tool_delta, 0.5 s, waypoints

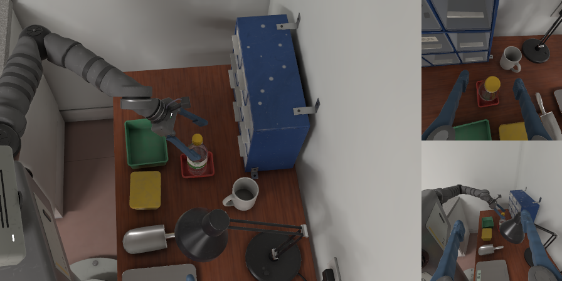R -80 1038 196, -4 24 97, 99 -12 7, 124. L 0 1380 683, 66 74 -12, -17 0 -99, 99. Camera 2350, 2 90 44, 100 -3 0

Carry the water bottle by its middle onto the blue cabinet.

L443501571481565512500
